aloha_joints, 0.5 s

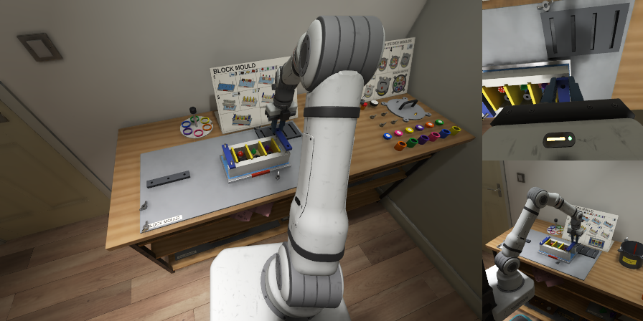R joints 8 30 98 0 52 -20, 602 -71 129, 0 1 -100, 21 -98 -1, 23. Torso joints 452. Base. Camera 0 142 678, 63 -6 -77, -10 -99 0
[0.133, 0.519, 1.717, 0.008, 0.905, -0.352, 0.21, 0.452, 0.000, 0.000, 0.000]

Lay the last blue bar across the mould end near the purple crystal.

[0.132, 0.534, 1.727, 0.007, 0.883, -0.351, 0.13, 0.452, 0.000, 0.000, 0.000]
